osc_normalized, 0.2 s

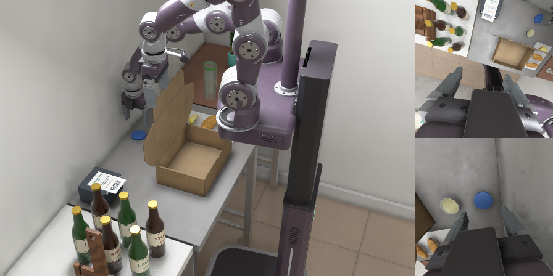R 549 -137 88, 0 0 -100, 99 -13 0, 76. L 301 223 497, 0 -1 -100, 0 -100 1, 94. Base. Camera -228 1487 1443, 22 -74 -63, -96 -28 0

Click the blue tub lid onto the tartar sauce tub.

[-0.002, 0.003, -0.090, 0.000, 0.000, 0.000, -0.62, 0.000, 0.000, 0.000, 0.000, 0.000, 0.000, -1.00, 0.000, 0.000, 0.000]
